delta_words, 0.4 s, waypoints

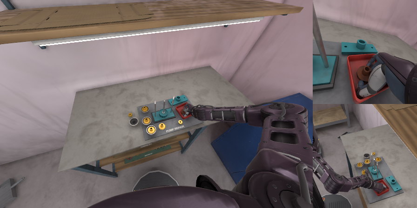R 188 611 410, -38 92 10, 26 0 96, 28, tips 14 11 91, 13 66 92, 5 38 53, -9 37 46, -19 35 42. Base. Head -7 52. Camera 1522, 0 78 62, 100 0 0

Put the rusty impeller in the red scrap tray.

R up 20 tipaway 0 open 3t500499500i499503500m500500501r500499501l500500500 B500500500
